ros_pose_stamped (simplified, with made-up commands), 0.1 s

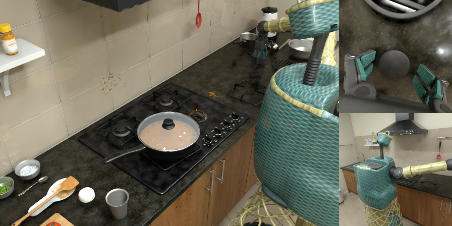R 644 -903 15, 0 0 -100, 1 100 0, 101. Base. Camera -261 1117 1098, 53 -62 -58, -77 -64 -1
pose: {position: {x: 0.6443, y: -0.9026, z: 0.0147}, orientation: {x: 0.006, y: 1.000, z: 0.002, w: 0.002}}
gripper: {position: 0.1006}
base: {forward: 0.0000, left: 0.0000, turn_left: 0.000}

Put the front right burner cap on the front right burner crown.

pose: {position: {x: 0.6433, y: -0.9039, z: 0.0068}, orientation: {x: 0.006, y: 1.000, z: 0.001, w: 0.003}}
